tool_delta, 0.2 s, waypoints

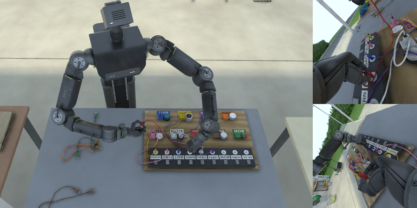R -42 1228 803, 52 7 85, 69 56 -46, 3, tips 15 27 91, 16 48 92, 6 38 55, -8 35 49, -18 34 45. L 227 1362 721, 0 100 -5, 88 3 48, 2, tips 12 -28 104, 15 -48 106, 5 -38 53, -8 -35 47, -18 -35 43. Base. Camera 1436, 2 79 61, 100 -3 0

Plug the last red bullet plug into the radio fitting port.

R500500500500500500497t500504499i501496498m500500500r500500500l500500500 L500500508500500500499t502486496i501514495r500500500l500500500
